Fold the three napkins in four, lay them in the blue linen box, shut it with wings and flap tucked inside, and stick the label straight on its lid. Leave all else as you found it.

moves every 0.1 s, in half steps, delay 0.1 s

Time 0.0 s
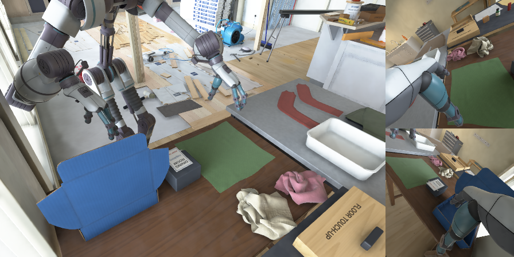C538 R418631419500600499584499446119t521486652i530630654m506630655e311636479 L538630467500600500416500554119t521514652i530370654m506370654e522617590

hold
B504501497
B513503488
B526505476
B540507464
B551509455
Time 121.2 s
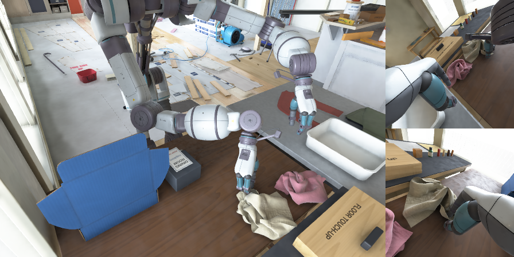C538 R558677387522597486446500416004t522540654i524576655m509554593e454645457 L610642439500600500482500598021t521471653i523413655m509445593e609584579

hold
hold
Rt500504500i500497500
Rt500506500i500496500
Ri500495500
Rt500507499i501495500
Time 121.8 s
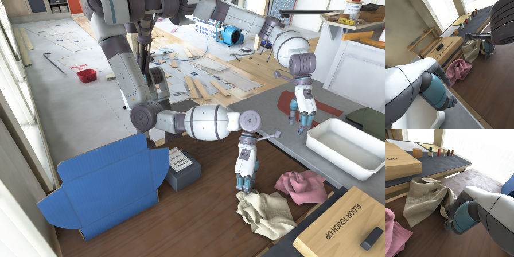C538 R558676387522597486446500416002t521541654i524574655m509554593e454645457 L610642439500600500482500598021t521471653i523413655m509445593e609584579

R498504498t500507499i501495500
Rt500507499i501495500
Ri500495500
R500504500t499505500i500495500
Ri501494499
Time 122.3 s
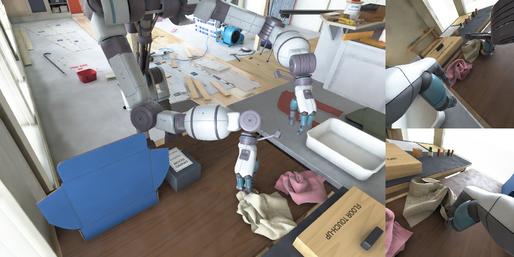C538 R558677387522597486446500416000t522548654i525568656m509554593e454645457 L610642439500600500482500598021t521471653i523413655m509445593e609584579

Rt499507499i501493498
Rt500506498m500500499
Rt500509497i501490497m500500497
Rt500512496i502486496m500499496
Rm500499496
Rm500500496
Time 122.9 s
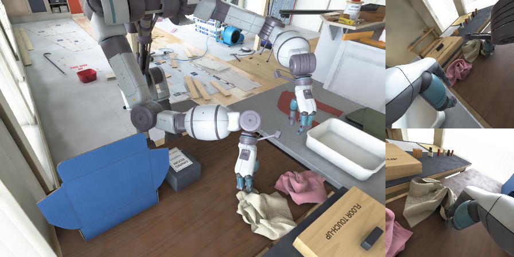C538 R558676387522597486446500416000t522549654i525567656m509554591e454645457 L610642439500600500482500598021t521471653i523413655m509445593e609584579

Rm500500496
Rm500500496
Rm500500496
Rm500500496
Rm500500496
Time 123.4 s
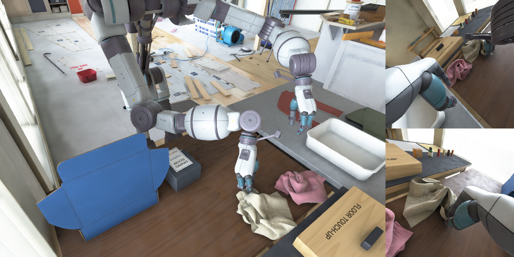C538 R558676387522597486446500416000t522549654i525567656m509554584e454645457 L610642439500600500482500598021t521471653i523413655m509445593e609584579

Rm500500497
Rm500501497
hold
Rm500502498
hold
R500502500 Lt500498500i500502500
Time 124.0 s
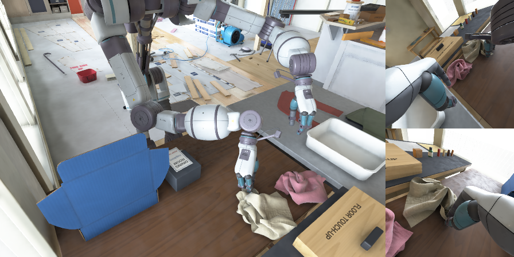C538 R558676387522597486446500416000t522549654i525567656m509556578e454645457 L610642439500600500482500598021t521471653i523413655m509445593e609584579

R496486499500496500500 L503500495500502500500t500496500i500504500m500500499
R494468501500490500500 L504500491500504500500t500498500i500502500m499500500
R492456500500488500500t501511496i502489496 L503500486500506500500
R491458502500486500500t500508498i501492498m500500501 L501502486500506500500m500500501
R489468502500484502500m500499503 L499504485500506500500
R487478501498482502500i501492498m500499504 L499504485500506500500
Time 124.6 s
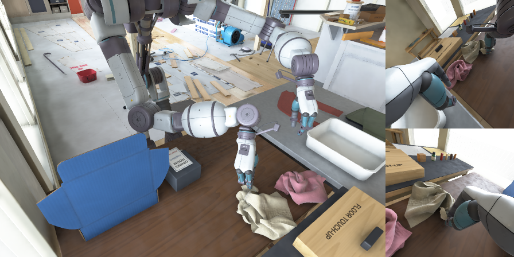C538 R557669388523597488452500412000t521549654i525567656m509556578e451645456 L610642437500600500486500599017t521469653i523415655m508445593e609584577

R487482501498478502500t501507498m500499504 L498504481500506500500
R485484503497476503500e460502477 L497506479500506500500
R482484500497474503500t501508498m500500502 L491506475500506500500
R480486500497474503500 L489508475500506500500
R478488499498474502500i501493498 L486508470500506500500
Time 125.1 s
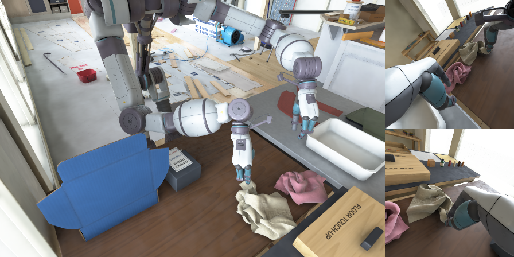C538 R553664388522597489469496405000t521548654i525566655m509555583e443646451 L609643432500600500491500600018t521469653i523415655m509445593e608586572

R478488499498472502500 L485510468500508500500
R478490499497470503500 L483510465500508500500
R477490495495470503500t501510497i501492498 L481512465498508500500
R479492495495470503500t501509497i501493498 L480512461498506500500
R479494495497470503500e445492471 L480516461500506500500
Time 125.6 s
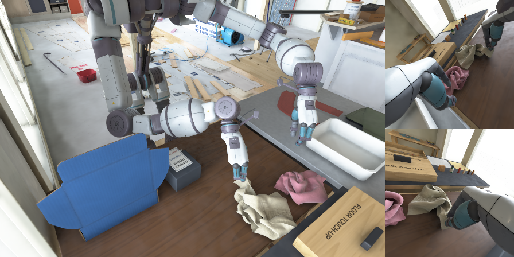C538 R548661388522597491494493400000t521548655i525566655m509555584e430647446 L605645424500600500497500600018t521469653i523415655m509445593e607589564

R482492496500472502500 L479514458500508500500
R481494494500478500500i501492498 L479516456500508500500
R483494494500480500500t501511497i501492497m500500499 L479518456500508500500e492506455
R483494494500482500500t501509498i501493498 L479520454500508500500
R485494495500482500500i501493498 L479520454500508500500
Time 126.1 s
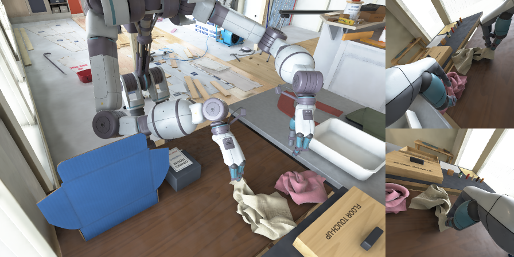C538 R543660387521598494516491402000t520548654i525566655m509555584e419645440 L600649413500600500504500600018t521469653i523415655m509445593e605592553

R485496495502482502500m500500501 L478522454500506500500
R487496495502482502500 L478522454498506498500
R487496493500484500500 L478522454498506498500
R487498493500484500500 L478522454500506500500
R487498495500484500500 L478522454500506500500
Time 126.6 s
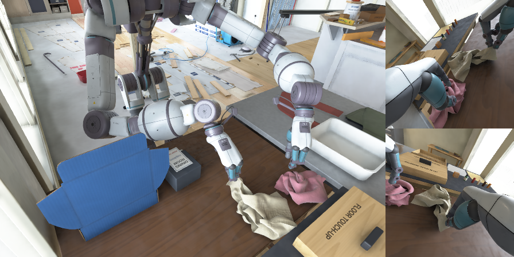C538 R539658386520598497531491405000t520549654i525566655m509555584e412643437 L595654402500600500510500600018t521469653i523415655m509445593e601595541

R489496493500486500500 L477522456500506500500
R491498496500486500500 L477524458498506500500
R491498494500486500500 L479522458498506500500
R491500494502488500500 L481522459
R493500494502488500500 L481522459500504500500e479502456
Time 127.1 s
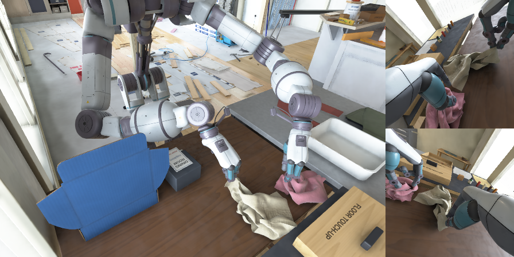C538 R537658385520598499543491410000t520549654i525566655m509555584e406641434 L589660391500600500515500599018t521469653i523415655m509445593e595598529

R493500494500488500500 L480520463500504500500
L487512475
L494506490
R500498502
hold
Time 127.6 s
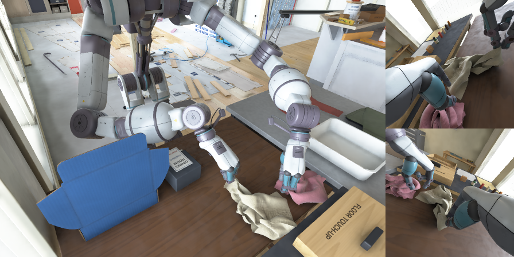C538 R535658383520598501549491413000t520549654i525566655m509555584e403639432 L585664383500600500518500598018t521469653i523415655m509445593e591599521

hold
hold
hold
hold
hold
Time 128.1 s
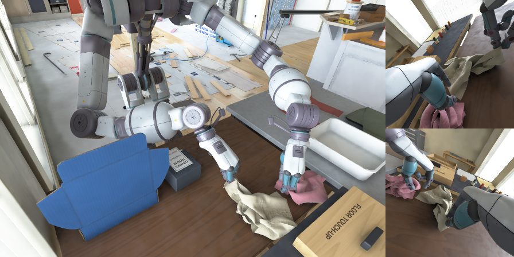C538 R535658384520598501549491413000t520549654i525566655m509555584e403639432 L585664383500600500518500598018t521469653i523415655m509445593e591599522

L499506496
L496512489
L496520483
L496524483
L495530485
L494532488500502498500
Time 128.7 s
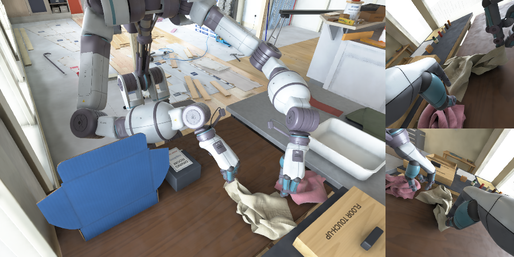C538 R535658384520598501549491413000t520549654i525566655m509555584e403639432 L585667381500600500518500598018t521469653i523415655m509445593e589600518

L495532493
L495530495
L497526497
L500520500
hold
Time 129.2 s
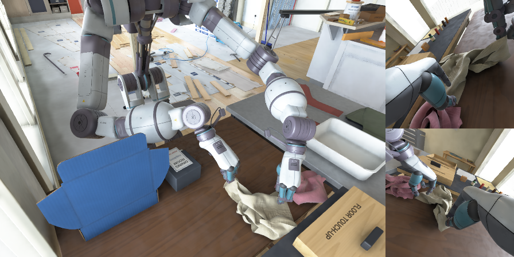C538 R535658384520598501549491413000t520549654i525566655m509555584e403639432 L583675379500600500519500598018t521469653i523415655m509445593e585603516

L500504500
hold
hold
hold
L500502500
L500504502
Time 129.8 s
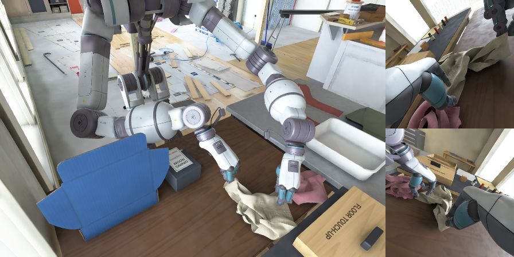C538 R535658384520598501549491413000t520549654i525566655m509555584e403639432 L583676379500600500518500598018t521469653i523415655m509445593e585604515

L500508502
L500508500
L500508500
L500510500i500499500
hold
